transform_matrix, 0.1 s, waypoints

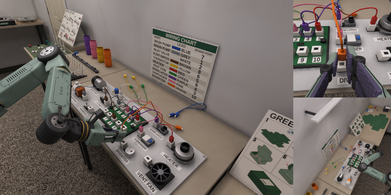R 631 -306 954, 80 -7 -59, -8 -100 1, 15. Base. Camera 391 -713 1450, 56 60 -57, 74 -67 3
matrix: 0.589 -0.081 0.804 0.631 -0.038 -0.997 -0.073 -0.306 0.807 0.012 -0.590 0.954; gripper: 0.015
base: 0.000 0.000 0.000

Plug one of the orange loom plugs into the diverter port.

matrix: 0.595 -0.080 0.799 0.630 -0.036 -0.997 -0.073 -0.306 0.803 0.015 -0.596 0.951; gripper: 0.000
